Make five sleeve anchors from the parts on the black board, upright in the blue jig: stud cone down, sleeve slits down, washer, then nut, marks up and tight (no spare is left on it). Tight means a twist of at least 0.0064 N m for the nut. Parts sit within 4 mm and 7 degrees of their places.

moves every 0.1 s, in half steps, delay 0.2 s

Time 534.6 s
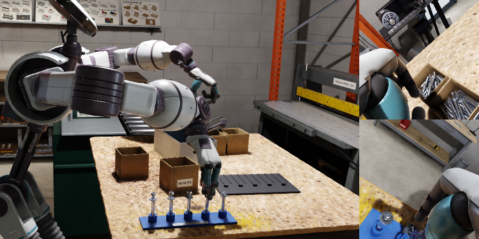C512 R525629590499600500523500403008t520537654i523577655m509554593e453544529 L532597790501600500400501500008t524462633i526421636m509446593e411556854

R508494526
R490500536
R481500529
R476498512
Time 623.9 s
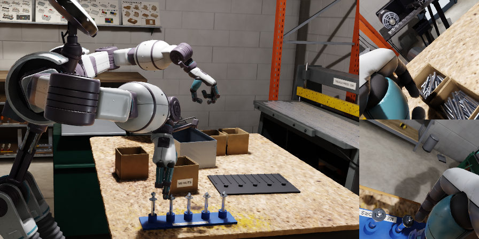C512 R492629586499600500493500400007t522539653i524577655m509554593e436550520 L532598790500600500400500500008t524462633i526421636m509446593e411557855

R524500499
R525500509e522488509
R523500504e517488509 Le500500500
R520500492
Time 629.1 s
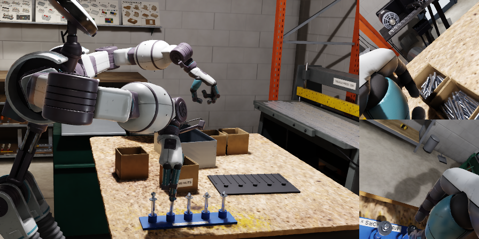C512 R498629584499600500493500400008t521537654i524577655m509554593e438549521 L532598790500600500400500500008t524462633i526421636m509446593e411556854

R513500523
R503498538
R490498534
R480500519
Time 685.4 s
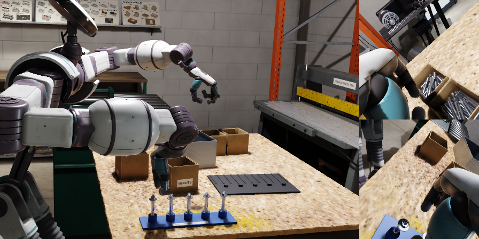C512 R489627585499600500477500597029t524525634i524593638m509554593e401563511 L532598789500600500400500500008t524462633i526421636m509446593e411557854

Ri501491499
hold
Rt501503500i501495500
Rt500496500i500499500
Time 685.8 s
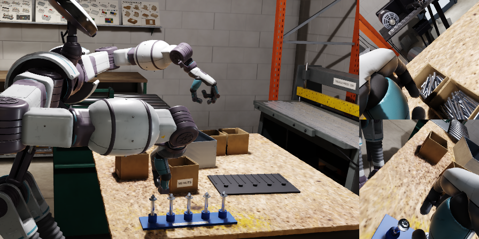C512 R489627585499600500477500597014t524534634i526582635m509554593e401563511 L532598789500600500400500500008t524462633i526421636m509446593e411557854

Rt500500498i501495498m500500498
Rt500499500i500498500m500500499
Rt500504500m500500501
Rt500501500i500500501m500500501
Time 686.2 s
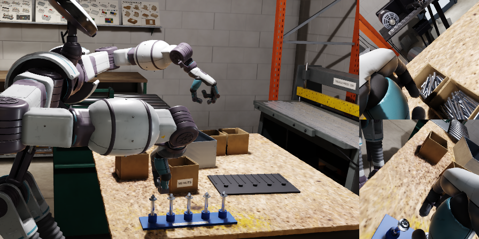C512 R489627585499600500477500597012t524534633i526578634m509554592e401563511 L532598789500600500400500500008t524462633i526421636m509446593e411557854

Rt500506498i501494498m500500498
Rt500501500i500501500m499500500
Rt500501501m500500501
Ri499503501
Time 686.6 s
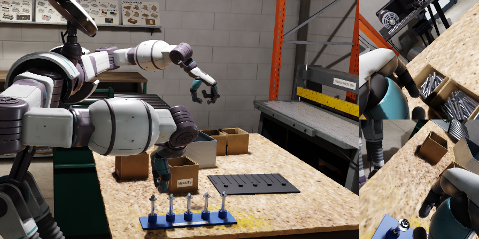C512 R489627585499600500477500597007t524538632i527576634m508554592e401563511 L532598789500600500400500500008t524462633i526421636m509446593e411557854

hold
R496502498500488500500
R490504498500472500500
R487506498500458500500
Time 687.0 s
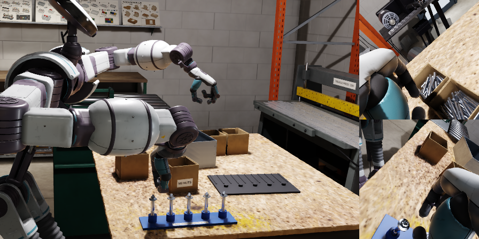C512 R488627585499600500474500596009t524538634i526579635m509554593e402563511 L532597789500600500400500500008t524462633i526421636m509446593e411557854

R484508498499452501500
R484510498499452501500
R484512498499452501500
R489518500499466501500
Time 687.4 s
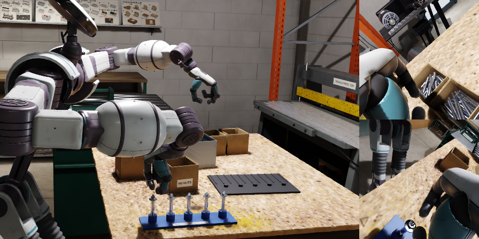C512 R486629584499600500448499585009t524538634i526579635m509554593e407564512 L532598789500600500400500500008t524462633i526421636m509446593e411557854

R496526498499484501500
R499522499
hold
hold
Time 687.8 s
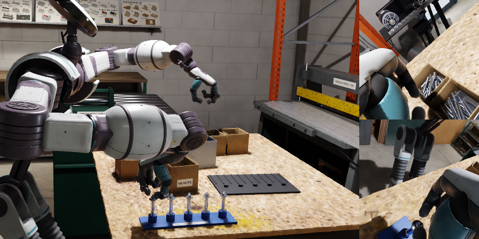C512 R484633584499600500432499573009t524538634i526579635m509554593e412566512 L532598789500600500400500500008t524462633i526421636m509446593e411557854

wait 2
Rt500502500i500499500
Rt500505500i501496500
Rt500506500i501495500
Ri501495500
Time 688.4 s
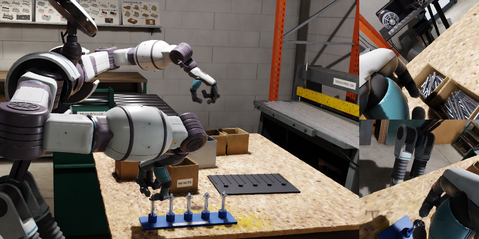C512 R484633584499600500432499573007t524539634i526578635m509554593e412566512 L532598789500600500400500500008t524462633i526421636m509446593e411557854

Ri500495500
Rt500502500i500495500
Rt500498500i500498500
Rt500501499i500499499m500500499
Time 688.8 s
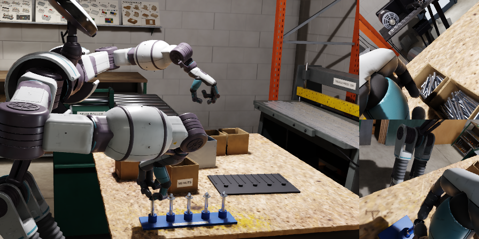C512 R484633584499600500432499573000t524543634i527572636m509554593e412566512 L532598789500600500400500500008t524462633i526421636m509446593e411557854

Rt501503498i501497498m500500496
Rt501505497i501496497
Rm500500496
R503500500t500506498i501494498m500500496
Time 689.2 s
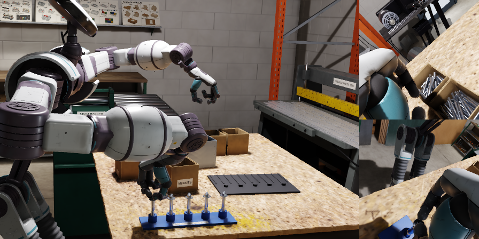C512 R484633584499600500432499573000t525543633i527571635m509555590e412566512 L532598789500600500400500500008t524462633i526421636m509446593e411557854

R507500502500504500500m500500496
R508500503500508500500m500500496
R508500503500514500500i501495497m500500496
R507502502501520499500
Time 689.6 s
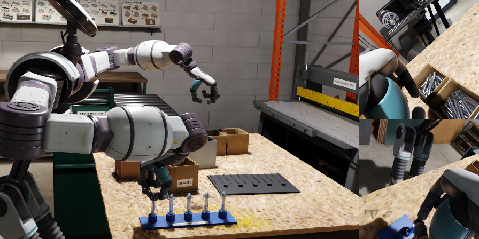C512 R485633584499600500433499575000t524543633i527571636m509555586e412566513 L532598789500600500400500500008t524462633i526421636m509446593e411557854

R504502499501528499500m500500496
R503500500501532499500
R504500502500534500500
R506502500500536500500m500501498
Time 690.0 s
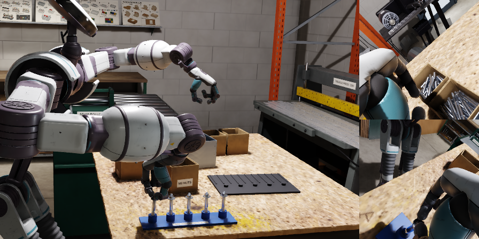C512 R485633584499600500449499586000t524544633i528572636m509555580e408565512 L532597789500600500400500500008t524462633i526421636m509446593e411557854

R506502500501536499500
R503502500501528499500
R503502500501518499500
R499502499500510500500t500504498
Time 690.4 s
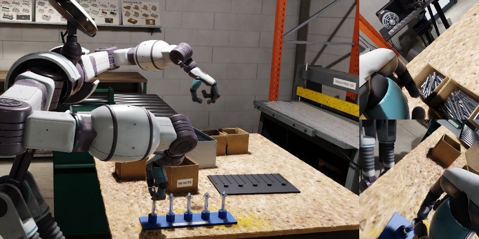C512 R486633584499600500471500596000t524544633i528572636m509556579e401564511 L532597789500600500400500500008t524462633i526421636m509446593e411557854

R493502498t501505498
R490502498
R490502498
R493500498
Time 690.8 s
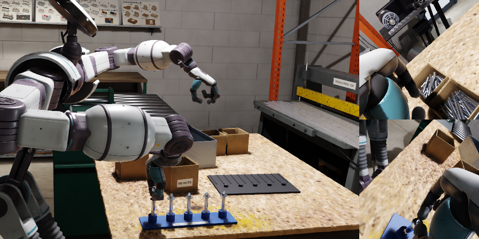C512 R485633584499600500475500597000t525543633i527572636m509556578e399563511 L532598789500600500400500500008t524462633i526421636m509446593e411557854

hold
hold
hold
Rt500503498i500496498
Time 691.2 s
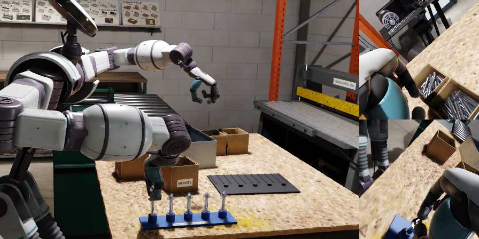C512 R484633584499600500475500597000t525544633i527571635m509556578e398563511 L532598789500600500400500500008t524462633i526421636m509446593e411557854

Rt500501500i500499500
Rt500499500i500501500
hold
Rt500498500i500502500
Rt500497500i500504500m500499504
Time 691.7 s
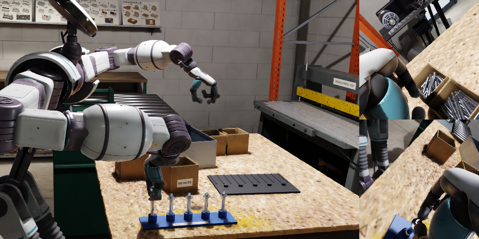C512 R484633584499600500475500597000t525543633i527572635m509556578e398563511 L532598789500600500400500500008t524462633i526421636m509446593e411557854

Rt500494500i499506500m500499507
Rt499496500m500498509
Rm500500508
Rm500500506
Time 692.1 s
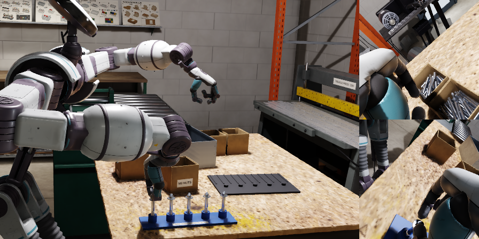C512 R484633584499600500475500597006t525539633i527577635m509554584e398563511 L532598789500600500400500500008t524462633i526421636m509446593e411557854

Rm500501504
Rm500500503
R500498500
R500494500
